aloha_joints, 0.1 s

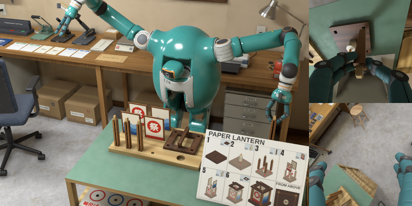R joints 41 120 1 97 -82 87 -25, 405 -522 525, 59 -29 -75, -68 -68 -28, 126, tips 0 -75 146, 12 74 147, -12 74 147. L joints 94 128 -99 107 -66 60 73, 323 568 217, 33 -10 -94, 17 98 -5, 14, tips 0 16 145, 12 -14 146, -12 -15 146. Torso joints 482. Base. Camera 1924 715 1221, -78 -37 -51, -41 91 -3
[1.644, 2.231, -1.725, 1.860, -1.155, 1.054, 1.268, 0.11, 0.000, 0.016, 0.145, 0.012, -0.014, 0.146, -0.012, -0.015, 0.146, 0.723, 2.093, 0.022, 1.688, -1.438, 1.525, -0.444, 1.00, 0.000, -0.075, 0.146, 0.012, 0.074, 0.147, -0.012, 0.074, 0.147, 0.482, 0.000, 0.000, 0.000]

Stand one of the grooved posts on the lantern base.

[1.638, 2.231, -1.729, 1.869, -1.165, 1.040, 1.272, 0.00, 0.000, -0.006, 0.135, 0.012, 0.006, 0.136, -0.012, 0.007, 0.135, 0.718, 2.095, 0.025, 1.687, -1.437, 1.523, -0.444, 1.00, 0.000, -0.075, 0.146, 0.012, 0.074, 0.147, -0.012, 0.074, 0.147, 0.482, 0.000, 0.000, 0.000]
